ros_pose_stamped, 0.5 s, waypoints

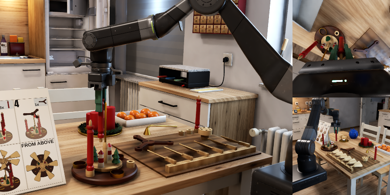R 594 391 194, 0 0 -100, 67 -75 0, 21. Base. Camera -440 918 449, 81 -56 -18, -56 -83 3
pose: {position: {x: 0.5936, y: 0.3914, z: 0.1940}, orientation: {x: 0.934, y: 0.356, z: -0.001, w: 0.001}}
gripper: {position: 0.0205}
base: {forward: 0.0000, left: 0.0000, turn_left: 0.000}

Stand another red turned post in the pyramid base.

pose: {position: {x: 0.5877, y: 0.4195, z: 0.1843}, orientation: {x: 0.934, y: 0.356, z: 0.002, w: 0.001}}
gripper: {position: 0.0139}
base: {forward: -0.0001, left: 0.0001, turn_left: 0.000}
